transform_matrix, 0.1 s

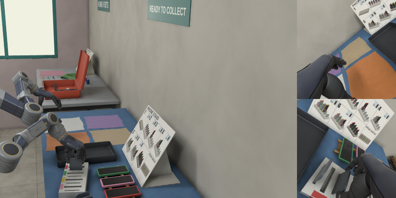R 569 22 85, 1 -1 -100, 100 -4 1, 37, tips 15 10 124, 15 79 125, 6 45 62, -10 43 56, -22 42 51. L 399 450 202, 17 3 -99, -97 -16 -17, 96, tips 15 12 123, 21 -106 124, 4 -106 125, -13 -107 122, -28 -104 102. Base. Camera 658 -1443 820, 16 95 -28, 99 -16 4
right matrix: 0.044 0.999 0.012 0.569 0.999 -0.044 -0.008 0.022 -0.008 0.013 -1.000 0.085; gripper: 0.037; thumb: 0.015 0.010 0.124; index: 0.015 0.079 0.125; middle: 0.006 0.045 0.062; ring: -0.010 0.043 0.056; little: -0.022 0.042 0.051
left matrix: 0.167 -0.972 0.165 0.399 -0.986 -0.164 0.030 0.450 -0.002 -0.168 -0.986 0.202; gripper: 0.096; thumb: 0.015 0.012 0.123; index: 0.021 -0.106 0.124; middle: 0.004 -0.106 0.125; ring: -0.013 -0.107 0.122; little: -0.028 -0.104 0.102
base: 0.000 0.000 0.000

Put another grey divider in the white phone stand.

right matrix: 0.044 0.999 0.011 0.568 0.999 -0.044 -0.009 0.023 -0.008 0.011 -1.000 0.082; gripper: 0.022; thumb: 0.016 0.019 0.124; index: 0.016 0.070 0.124; ring: -0.011 0.042 0.056
left matrix: 0.167 -0.972 0.165 0.399 -0.986 -0.164 0.031 0.451 -0.003 -0.168 -0.986 0.202
